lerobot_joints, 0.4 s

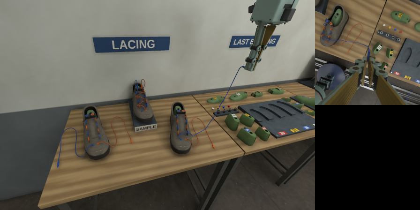R joints 28 33 79 0 69 -41, 774 -391 391, -1 0 -100, 22 -98 0, 5. Torso joints 162. Camera 305 176 585, 79 -25 -56, -28 -96 3
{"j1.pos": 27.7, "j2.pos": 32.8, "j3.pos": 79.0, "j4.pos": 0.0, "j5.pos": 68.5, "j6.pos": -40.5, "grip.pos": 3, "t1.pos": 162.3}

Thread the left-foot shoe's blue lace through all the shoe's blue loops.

{"j1.pos": 27.0, "j2.pos": 35.5, "j3.pos": 91.9, "j4.pos": 0.1, "j5.pos": 52.5, "j6.pos": -22.3, "grip.pos": 0, "t1.pos": 162.3}
